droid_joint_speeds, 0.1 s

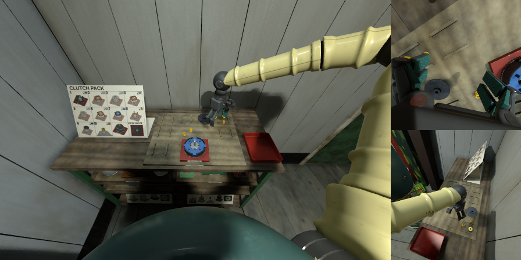R joints 128 38 44 110 -66 -63 15, 699 -187 901, 0 0 -100, -63 78 0, 108. Torso joints 543. Base. Head -5 45. Camera 131 -8 1395, 71 -7 -71, -9 -100 0

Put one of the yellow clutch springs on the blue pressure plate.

[-0.15, 0.08, -0.03, -0.40, 0.02, -0.07, -0.41, 0.04, -0.002, 0.000, 0.000, 0.00, 0.00, 0.00]
